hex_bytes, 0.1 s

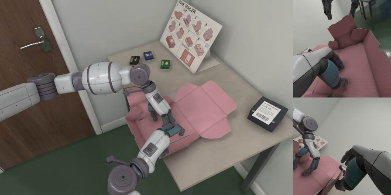R 37 705 440, 51 71 49, 51 -70 49, 69, tips 21 13 153, 30 103 155, 6 103 155. L 2 841 637, 1 100 1, -74 0 67, 38, tips 22 -29 154, 30 -88 155, 6 -88 155. Base. Camera 864, -5 72 69, 100 7 0

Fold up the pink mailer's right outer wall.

8E684E8338008008006BF800800800800800800800800800800800800800800800B5D800800800800800800800800800800800800
